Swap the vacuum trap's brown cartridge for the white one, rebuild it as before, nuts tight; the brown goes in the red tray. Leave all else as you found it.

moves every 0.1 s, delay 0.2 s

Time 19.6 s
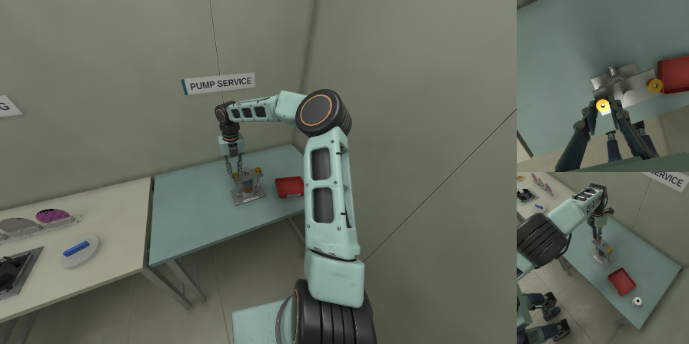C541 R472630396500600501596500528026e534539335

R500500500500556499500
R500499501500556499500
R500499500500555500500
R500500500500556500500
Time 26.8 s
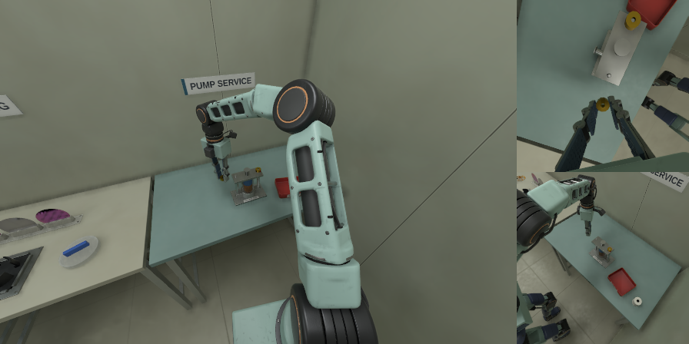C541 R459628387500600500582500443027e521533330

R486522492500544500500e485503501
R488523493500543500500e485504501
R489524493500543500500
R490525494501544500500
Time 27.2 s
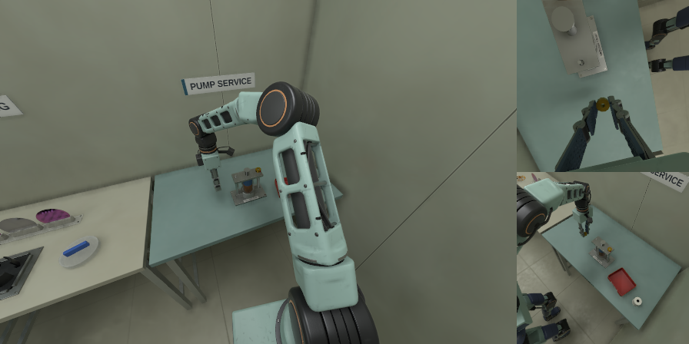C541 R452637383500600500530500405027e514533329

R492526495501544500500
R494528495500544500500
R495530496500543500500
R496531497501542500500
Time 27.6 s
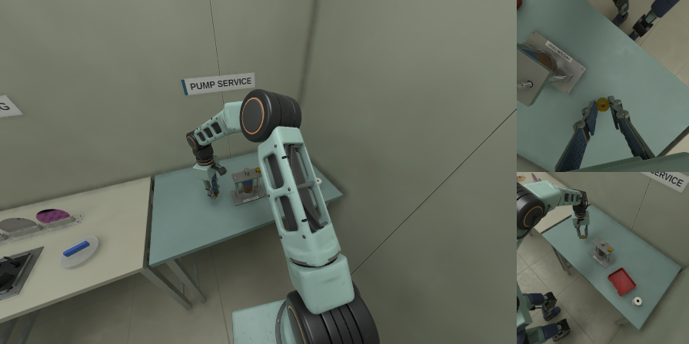C541 R448649381500600500465500406027e505535329

R497529499501535500500
R499527500501526500500
R500520500500514500500
R500513499500505501500
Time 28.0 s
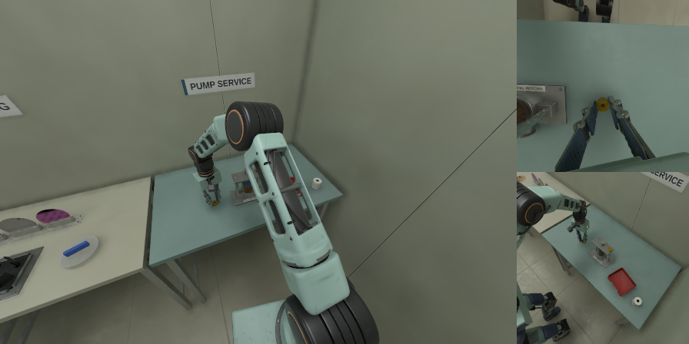C541 R447662380500600500420500440027e498540329

R500505500
hold
hold
R501501500500500499517
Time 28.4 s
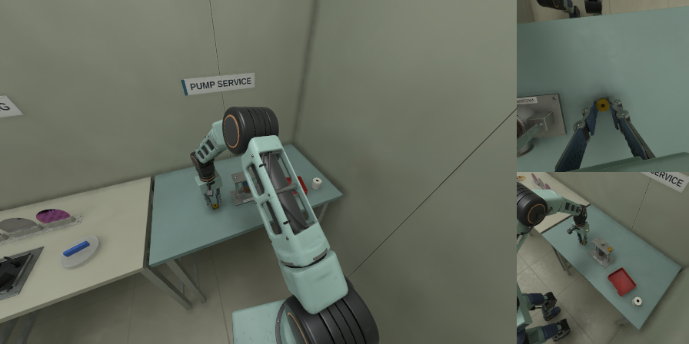C541 R446666380499600500415500447027e495542330

R501500500
hold
R500496500
R500488500500501500500
R500478500500505500500
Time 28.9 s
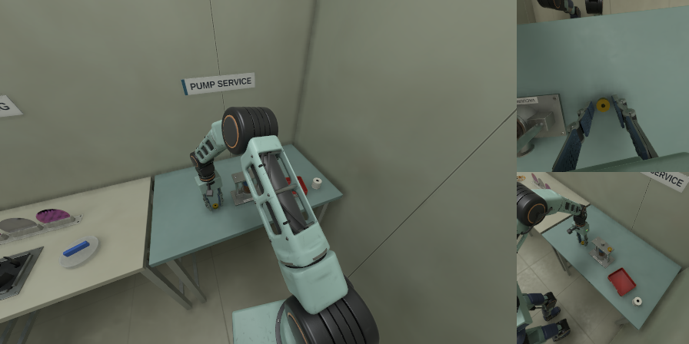C541 R447666380500600500415500447044e495542330

R502466501500518500500
R504458502500532500500
R506456503500539500500
R509457505500542500500
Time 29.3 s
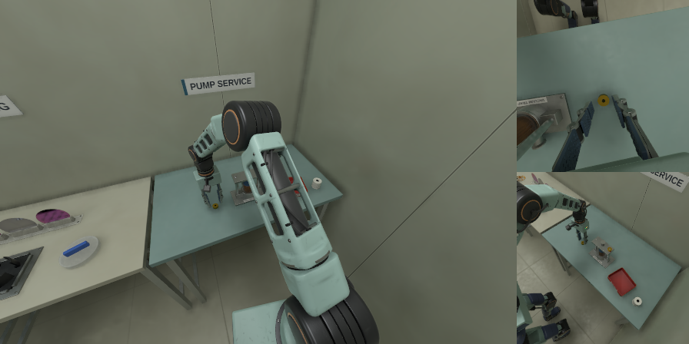C541 R447657380500600500409500458044e496537327

R513460507500543500500
R516463508500542500500
R519466510500542500500
R521469511500542500500e507491493
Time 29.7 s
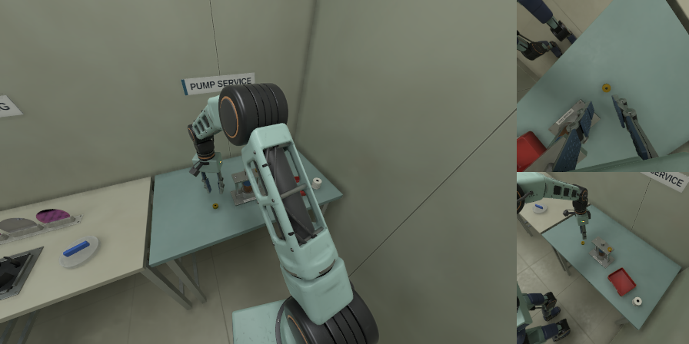C541 R451639382500600500402500518044e498529319

R523472512500543500500
R525475513500542500500
R527478514499542499500
R529480515499542499500
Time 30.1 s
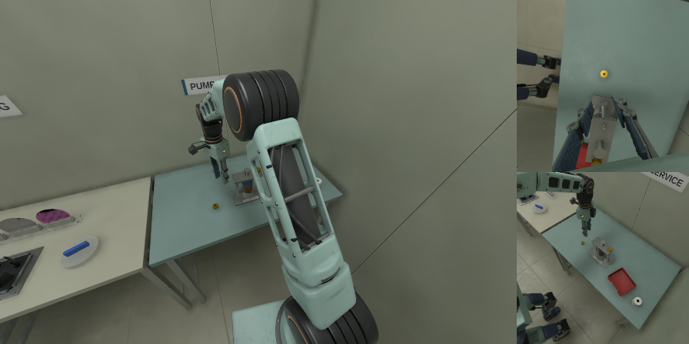C541 R460625387499600500432499573044e500524314

R531483516500543500500
R533486517501543500500
R535489518500543499500
R536493519500542499500
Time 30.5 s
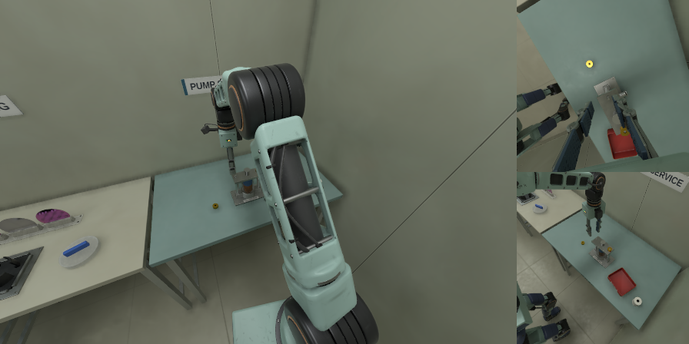C541 R472616393500600500488500599044e502523314

R537499520500542500500
R538505519500541500500
R531512516500535499500
R522518511500527499500
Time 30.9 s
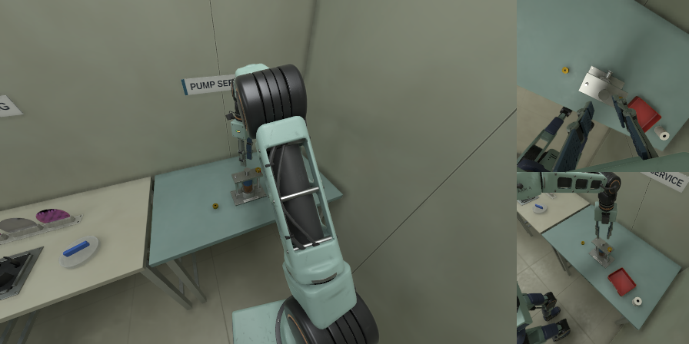C541 R488613401500600500550500587044e504524317

R511520506501517500500
R505518502501509500500
R501511500
hold
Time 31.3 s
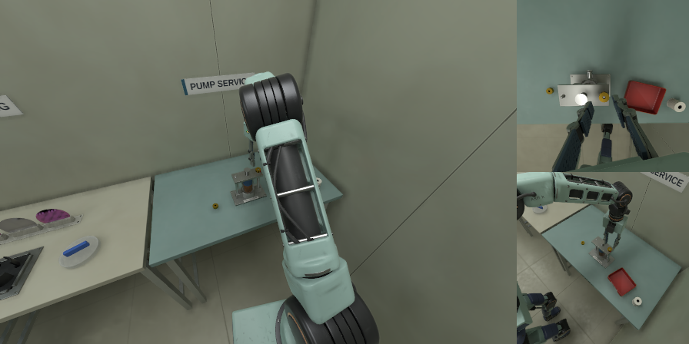C541 R498620406500600500581501559044e505528322

hold
hold
hold
R500509501
R500517501
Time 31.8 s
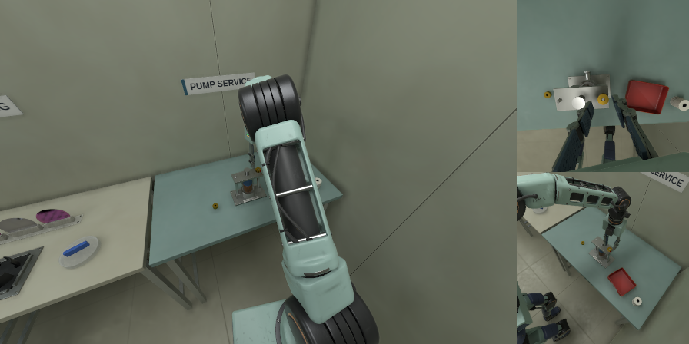C541 R498622407500600500583500556044e504529322

R500520500
R501516500
R500509500
R500503500
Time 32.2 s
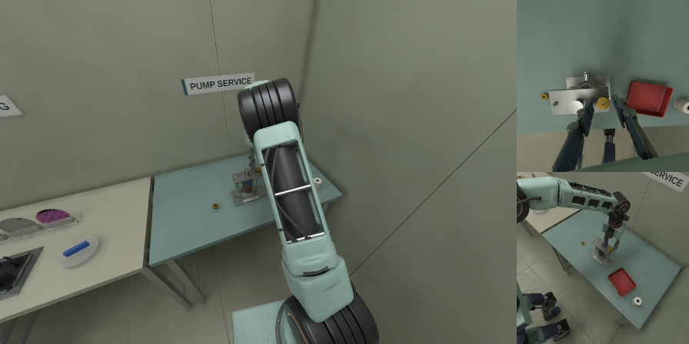C541 R498628407500600500583500556044e504530323

hold
R500500500500500500460
R500500500500500500460
R500500500500500500460
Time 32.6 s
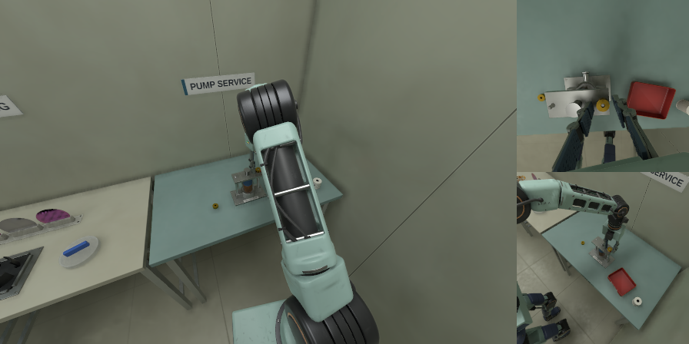C541 R498631407500600500583500556044e504531324

R500500500500500500464
hold
hold
hold
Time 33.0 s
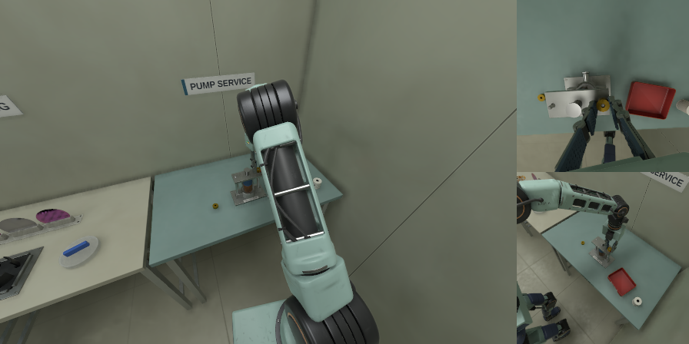C541 R498631407500600500583500556027e504531324

hold
R500500500500477500500
R500500500500454500500
R500500500500445500500
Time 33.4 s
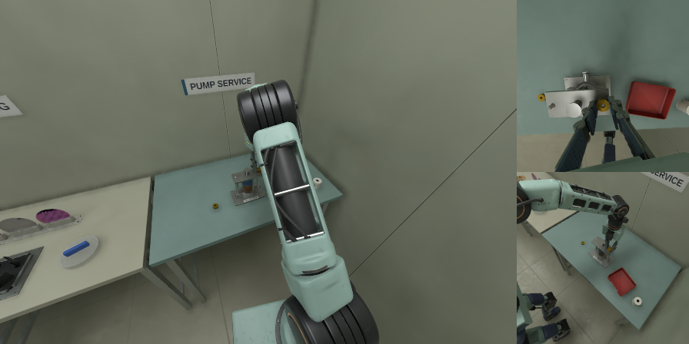C541 R498631407500600500580500560026e504531324

R501500500500445500500
R501500500500444500500
R501500500500444500500
R501500501499444500500
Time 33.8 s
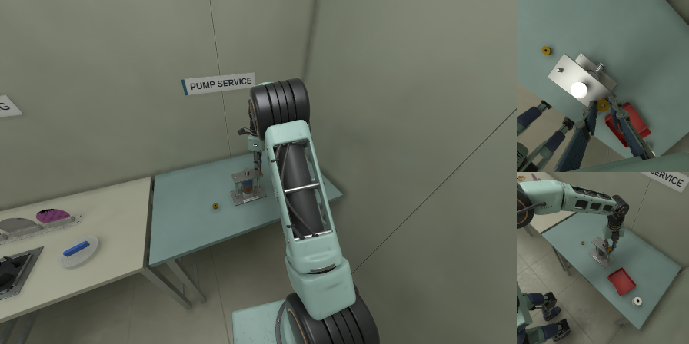C541 R498631407500600500512500599026e509530325

R501500501499445500500e516500504
R501500501499445500500
R501500501499445500500
R501500501499444500500
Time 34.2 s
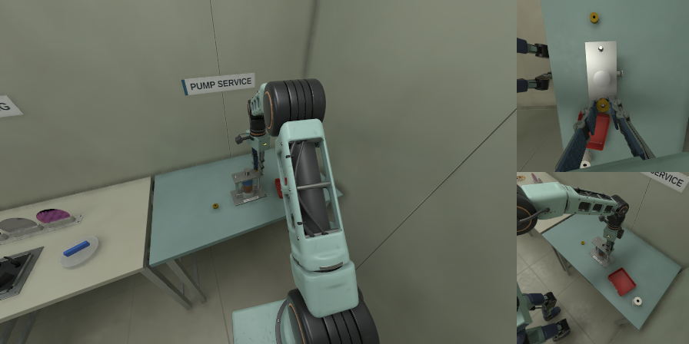C541 R498631407500600500434500575026e515529326

R500500501499445500500
R500500501499444500500
R500500502500444500500
R500500502500445500500
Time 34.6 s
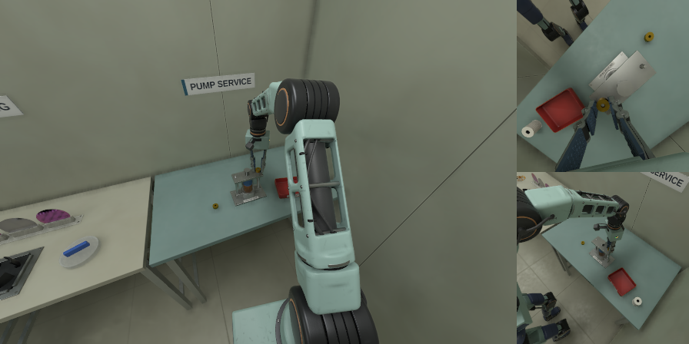C541 R498631406500600500400500502026e520530327

R500500501500445500500
R500500501500444500500
R500500501499444500500
R499500501499445500500e516507505
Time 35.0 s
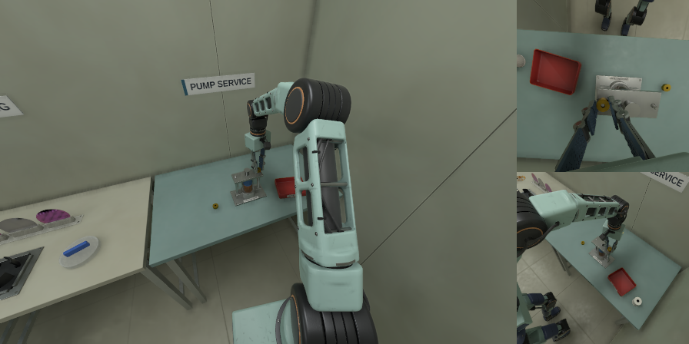C541 R499631407500600500432500427026e526530328

R499500501499445501500
R499500501499444501500
R499500501499444501500
R499500500499444501500
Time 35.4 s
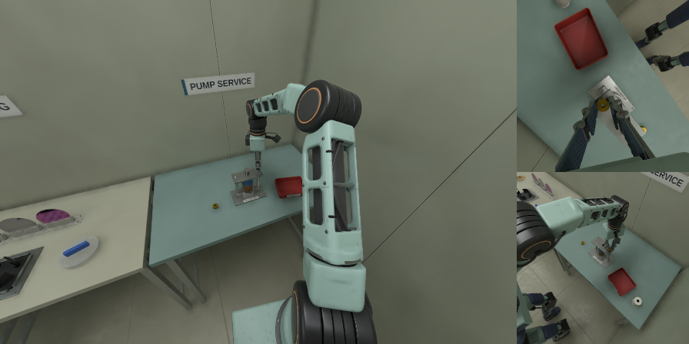C541 R499630407501600500508500400026e532533330

R499500500499444501500
R499500500499444500500
R500500500499444500500
R500500500498445500500
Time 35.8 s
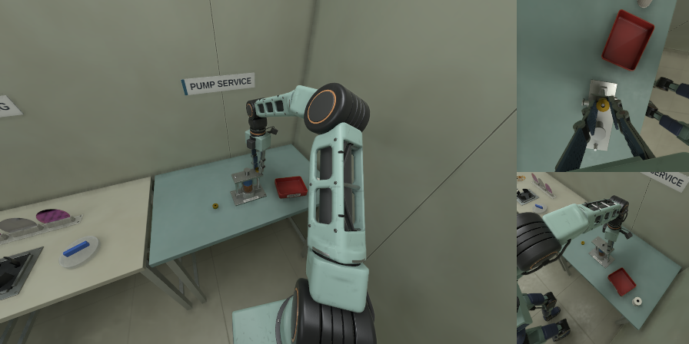C541 R498630407500600501580500440026e537535331

R500500500499449500500
R500500500499468500500
R500500500500488500500
hold
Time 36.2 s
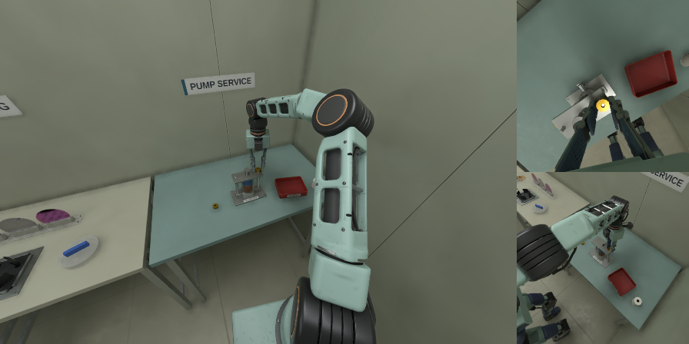C541 R498630407500600500599500512026e542538333

hold
R500501500500523500511
R500501500500547500500
R500500500500556499500e490494497
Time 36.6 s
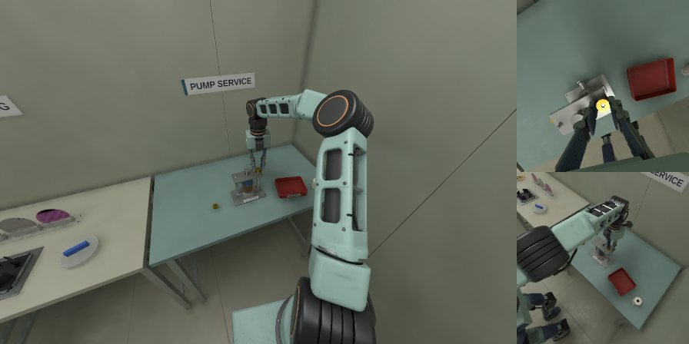C541 R498630407500600500599500512026e543539334

R500499500500555499500
R500500500500556500500
R500500500501556500500
R500499500501556499500
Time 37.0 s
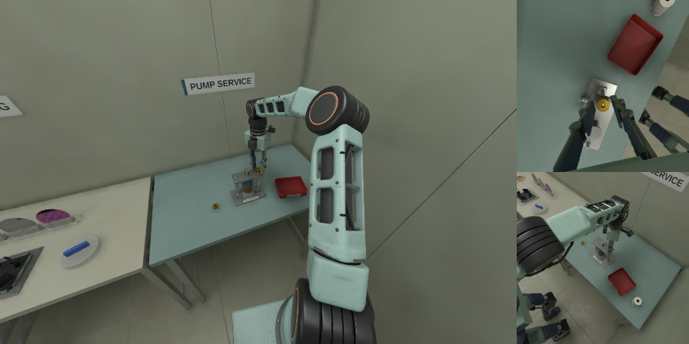C541 R498630407500600500577500436037e538536333

R500500499500555499500
R500500500500555500500
R500500500500556500500
R500500500500556500500
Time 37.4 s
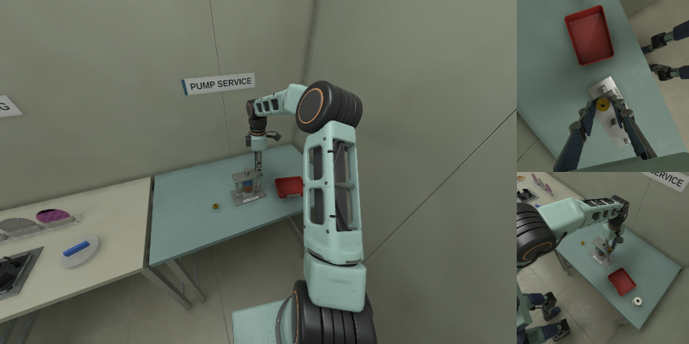C541 R499630407500600500503500400037e533533330

R499500500501556500500
R500500500500556499500
R500500500500555499500
R500500500500555500500
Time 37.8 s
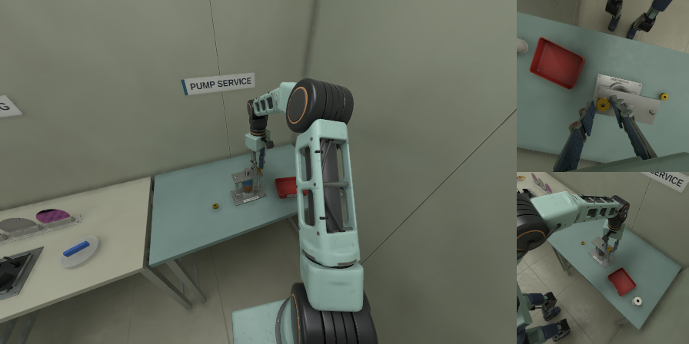C541 R498630407500600500428500431037e527531329

R500499500501556500500
R500499500500556500500
R500500500500555500500e490500498
R501501500500556499500
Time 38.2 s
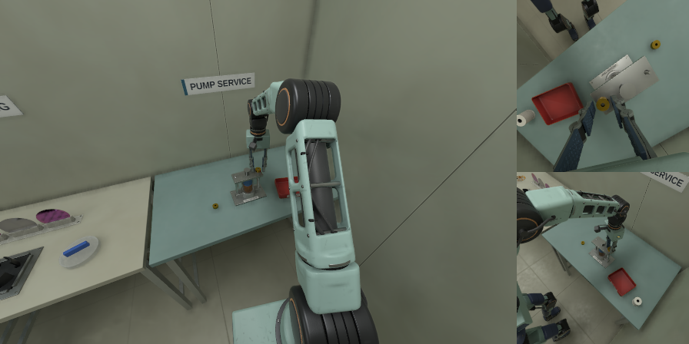C541 R498630407500600500400500507037e521530327

R500500500500555499500
R499500500500556500500
R500500500500556500500
R501500500500555499500
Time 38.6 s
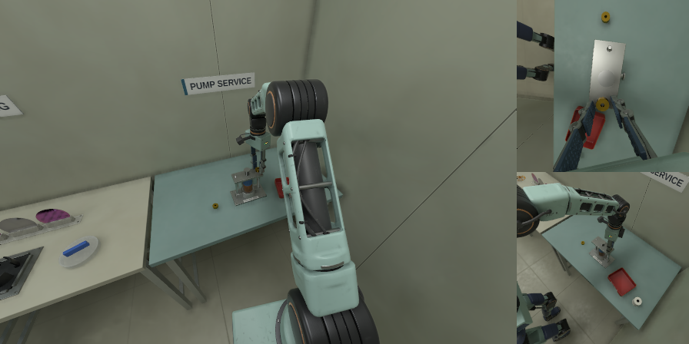C541 R498630407500600500438500579037e516530326

R500500500501548499475
R499500500501509500500
R500500500500468500500
R501500501500448500500
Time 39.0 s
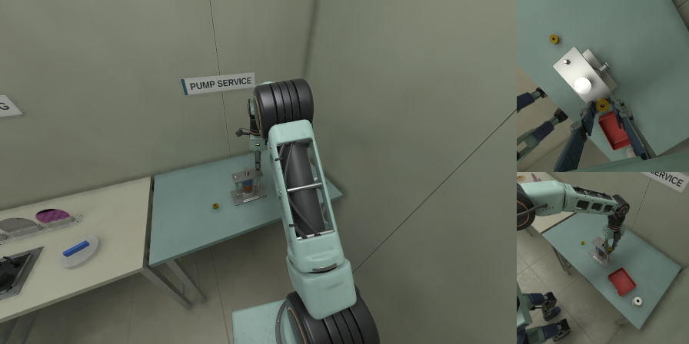C541 R499630407500600500504500600031e510530325

R501500501500444500500
R501500501499443500500
R501500501499443501500
R501500501499444501500e518501505
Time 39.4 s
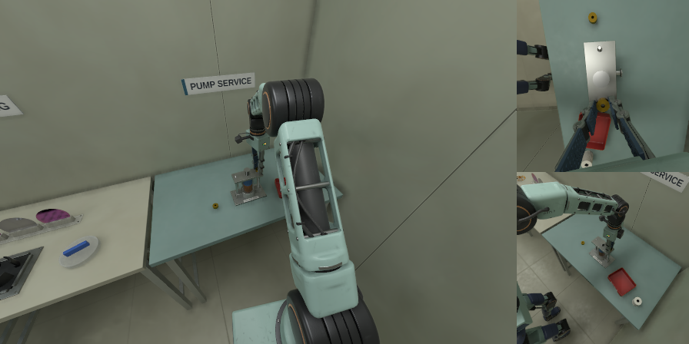C541 R498630407500600500435500576027e514529326

R500500501500444500500
R500500501500443500500
R500500501500443500500
R500500502500444500500
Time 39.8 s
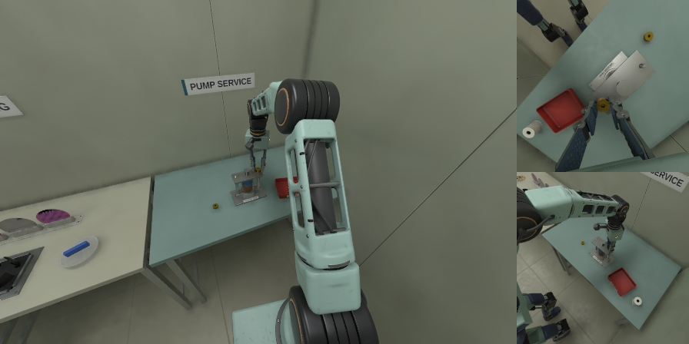C541 R498630406500600500400500502026e520530327

R500500502500444500500
R500500501499444500500
R500500501499443500500
R499500501499444501500
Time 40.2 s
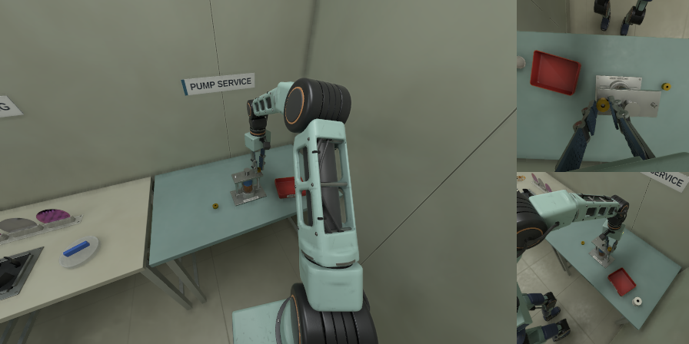C541 R499630407500600500431500428026e526530329

R499500501499444501500
R499500501499443501500
R499500501499444501500e518508505
R499500501499445501500
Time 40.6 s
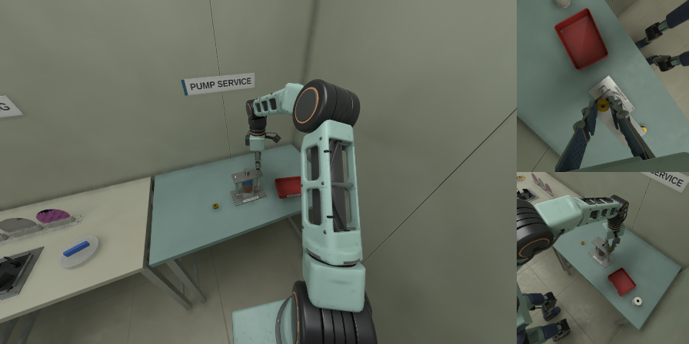C541 R499630407501600501508500400026e531532330

R499500500498445501500
R499500500498444500500
R500500500499443500500
R500500500499444500500
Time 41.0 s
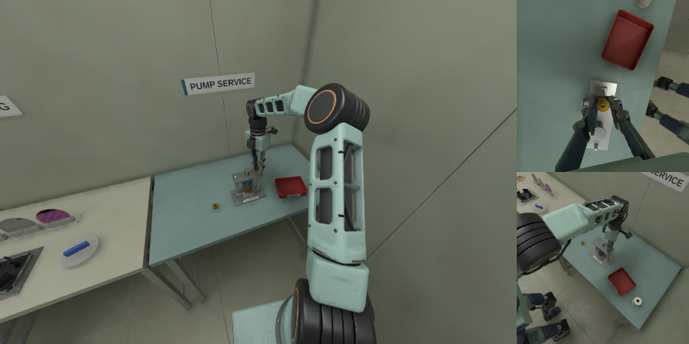C541 R498630407500600501579500439026e537535331

R500500500499449500500
R500500500499468500500
R500500500499488500500
hold
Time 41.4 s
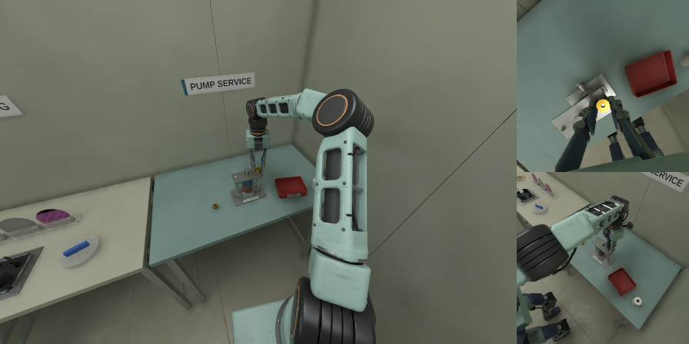C541 R498630407500600500599500512026e542538333

R500500500500500500500
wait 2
R500500500500523500510
R500500500500546500500
R500500500500556499500
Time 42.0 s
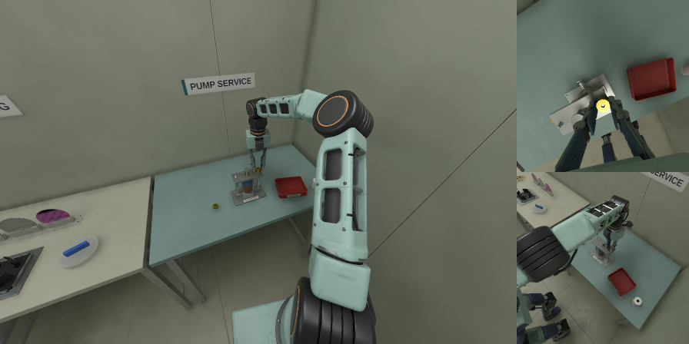C541 R498630407500600500599500516026e543539334

R500500500501556499500e489493496
R500500500501555500500
R500500500500555500500
R500499500500556500500
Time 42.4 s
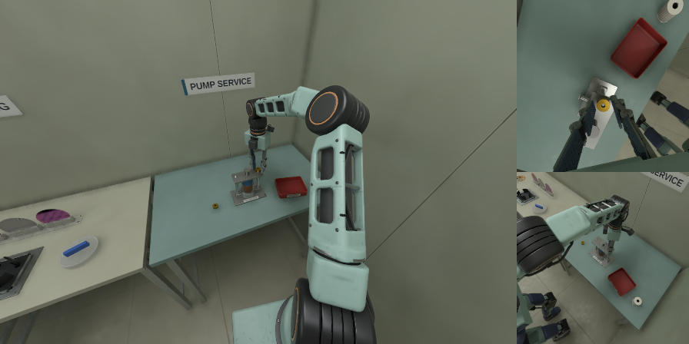C541 R498630407500600500582500443037e538536332

R499500500500556499500
R500500500500556499500
R500500500500555500500
R501500500501555500500
